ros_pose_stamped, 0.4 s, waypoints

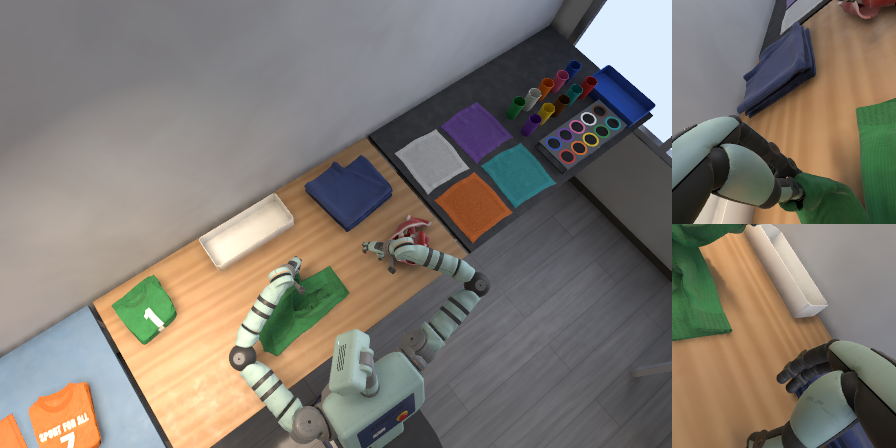R 528 -316 911, 0 0 -100, 90 44 0, 50, tips 13 8 104, 18 71 105, 4 71 105. L 632 -25 920, 0 0 -100, -61 79 0, 0, tips 11 -32 105, 18 -41 105, 3 -41 105. Base. Camera 141 229 2662, 30 -26 -92, -55 -83 5
right_pose: {position: {x: 0.5284, y: -0.3158, z: 0.9105}, orientation: {x: -0.531, y: -0.848, z: 0.002, w: 0.000}}
right_gripper: {position: 0.0505}
right_thumb: {thumb_x: 0.0126, thumb_y: 0.0077, thumb_z: 0.1044}
right_index: {index_x: 0.0179, index_y: 0.0706, index_z: 0.1053}
right_middle: {middle_x: 0.0035, middle_y: 0.0709, middle_z: 0.1054}
left_pose: {position: {x: 0.6320, y: -0.0254, z: 0.9197}, orientation: {x: -0.322, y: 0.947, z: 0.001, w: 0.002}}
left_gripper: {position: 0.0000}
left_thumb: {thumb_x: 0.0110, thumb_y: -0.0320, thumb_z: 0.1053}
left_index: {index_x: 0.0183, index_y: -0.0408, index_z: 0.1051}
left_middle: {middle_x: 0.0030, middle_y: -0.0407, middle_z: 0.1053}
base: {forward: 0.0000, left: 0.0000, turn_left: 0.000}

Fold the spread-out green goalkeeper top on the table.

right_pose: {position: {x: 0.5286, y: -0.3159, z: 0.9107}, orientation: {x: -0.527, y: -0.850, z: 0.002, w: 0.000}}
right_gripper: {position: 0.0504}
right_thumb: {thumb_x: 0.0129, thumb_y: 0.0069, thumb_z: 0.1046}
right_index: {index_x: 0.0180, index_y: 0.0711, index_z: 0.1054}
right_middle: {middle_x: 0.0035, middle_y: 0.0714, middle_z: 0.1055}
left_pose: {position: {x: 0.6182, y: -0.0462, z: 0.8997}, orientation: {x: -0.271, y: 0.963, z: -0.002, w: 0.000}}
left_gripper: {position: 0.0003}
left_thumb: {thumb_x: 0.0179, thumb_y: -0.0715, thumb_z: 0.0817}
left_index: {index_x: 0.0139, index_y: -0.0151, index_z: 0.0892}
left_middle: {middle_x: 0.0048, middle_y: -0.0279, middle_z: 0.0976}
base: {forward: 0.0002, left: 0.0005, turn_left: 0.000}
